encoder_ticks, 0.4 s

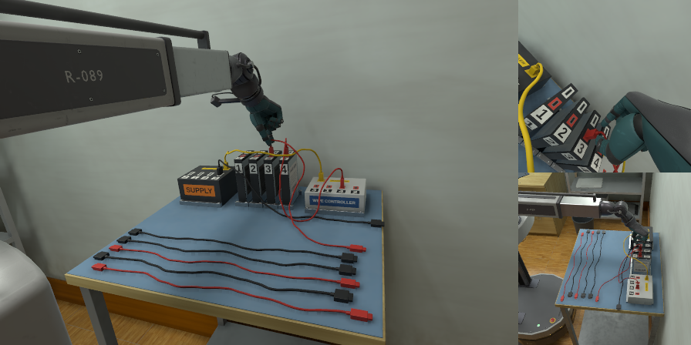R joints 1 89 180 -13 -52 0, 821 -48 194, 0 -23 -97, 100 -1 0, 1, tips 13 34 121, 15 68 123, 7 32 73, -8 29 68, -17 31 58. Torso joints 700. Base. Camera 1 -329 386, 88 35 -31, 34 -94 -9
2063,3064,180,1898,1458,2043,1,13,34,121,15,68,123,7,32,73,-8,29,68,-17,31,58,700,0,0,2048

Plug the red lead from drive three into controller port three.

2064,3063,180,1899,1460,2042,8,16,28,122,15,67,123,7,34,82,-8,30,75,-18,32,68,700,0,0,2048
